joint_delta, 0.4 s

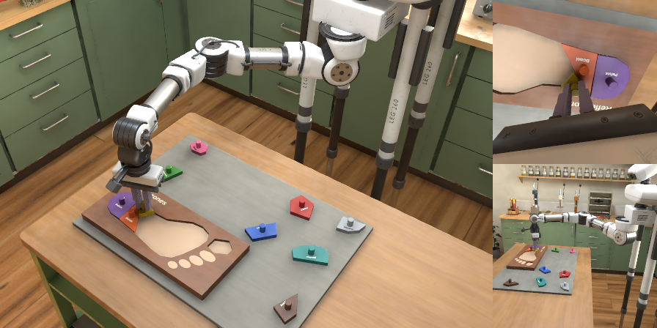R joints 51 97 -94 68 -82 88 -6, 851 -183 59, 1 1 -100, 38 -92 0, 14. Torso joints 604. Base. Camera 1407 553 1000, -59 -44 -67, -60 80 1

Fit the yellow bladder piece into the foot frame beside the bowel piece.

R502496497504497496501486 B500500500
